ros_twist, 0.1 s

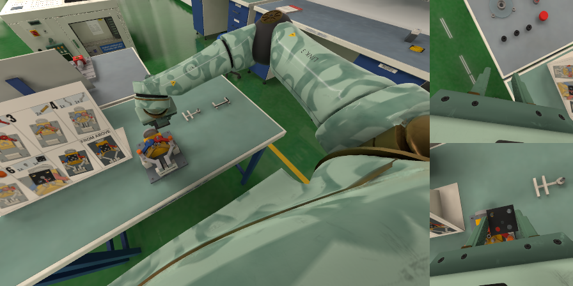R 546 -56 127, 50 2 -86, -1 -100 -3, 55. L 279 596 231, 29 36 -89, 79 -61 1, 44. Base. Camera 121 -37 527, 47 -29 -83, -52 -85 0

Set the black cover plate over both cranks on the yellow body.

right_twist: {linear: {x: -0.110, y: 0.173, z: -0.073}, angular: {x: -0.08, y: -0.13, z: 0.03}}
right_gripper: {position: 0.045}
left_twist: {linear: {x: 0.000, y: 0.000, z: 0.000}, angular: {x: 0.00, y: 0.00, z: 0.00}}
left_gripper: {position: 0.044}
cmd_vel: {linear: {x: 0.000, y: 0.000}, angular: {z: 0.00}}
